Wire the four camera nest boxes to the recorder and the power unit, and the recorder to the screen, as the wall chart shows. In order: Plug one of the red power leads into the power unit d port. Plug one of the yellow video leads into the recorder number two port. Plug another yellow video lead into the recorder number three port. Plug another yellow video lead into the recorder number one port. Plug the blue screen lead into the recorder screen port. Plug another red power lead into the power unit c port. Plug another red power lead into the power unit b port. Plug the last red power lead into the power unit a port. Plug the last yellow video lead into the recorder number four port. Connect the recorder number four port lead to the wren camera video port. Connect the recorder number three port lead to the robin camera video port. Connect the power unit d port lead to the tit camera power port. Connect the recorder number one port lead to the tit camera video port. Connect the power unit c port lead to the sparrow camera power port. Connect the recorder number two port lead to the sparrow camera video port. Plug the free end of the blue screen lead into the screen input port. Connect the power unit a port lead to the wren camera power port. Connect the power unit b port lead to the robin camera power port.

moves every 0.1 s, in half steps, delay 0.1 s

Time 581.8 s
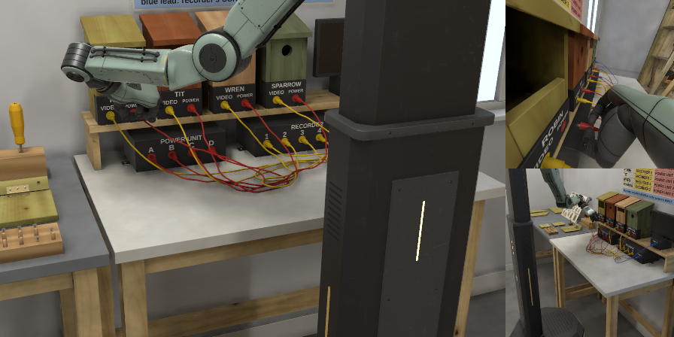C522 R431623645496587548596490526000t522541629i525565631m508554576r487551567e483562575

R495502507
Rt501509496i501492495
Rt501505498i501495497
R500500500t501504498
hold
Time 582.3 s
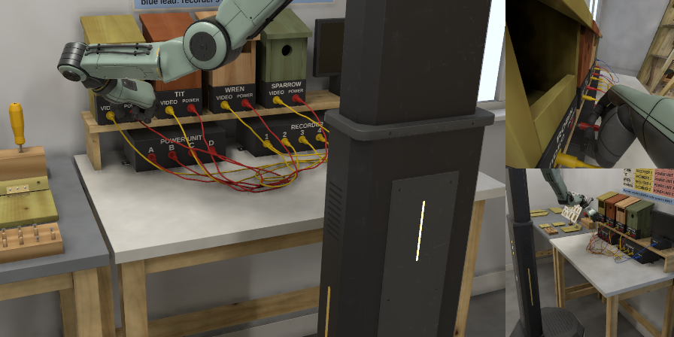C522 R430624646495588547596491525000t522541629i525565631m508554576r487551567e482561575

hold
R500500502
R501498506500496500500
R499498508500494500500
R499500508500496500500
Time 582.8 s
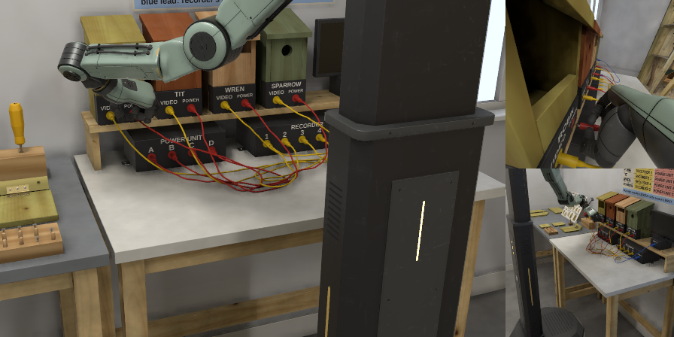C522 R430624647495588547596491527000t523540629i525565631m508554576r487551567e482561575

R499500506
R499500506
R499500506
R498500504
R496500504t501506498
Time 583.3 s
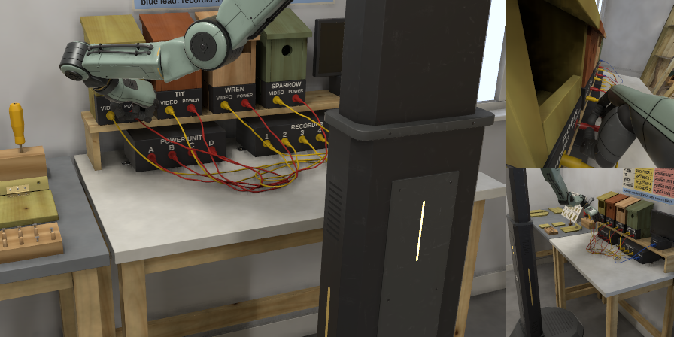C522 R430624648494588547595491528000t522541629i525565631m508554576r487551567e482561576

Ri501494497
Rt501508497i501493496
Ri501492495
Rt502509496i502491495
Rt502510495i502490494
